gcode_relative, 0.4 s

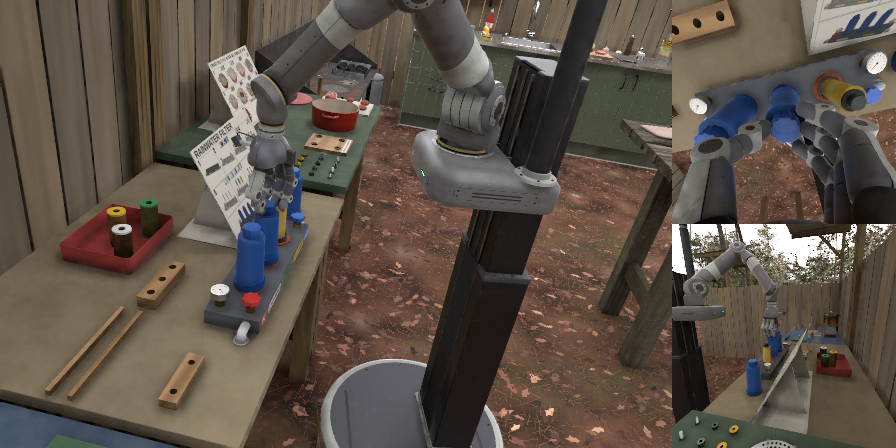R 514 25 209, 0 0 -100, -50 -87 0, 36, tips 0 -29 175, 30 24 176, 0 31 179, -30 23 177. Base. Camera 476 1195 813, -10 -87 -48, -99 5 12

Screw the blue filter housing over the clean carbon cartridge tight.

G91 G1 X1.5 Y-0.5 Z-0.3 A0.2 B0.0 C-47.9 S21.5
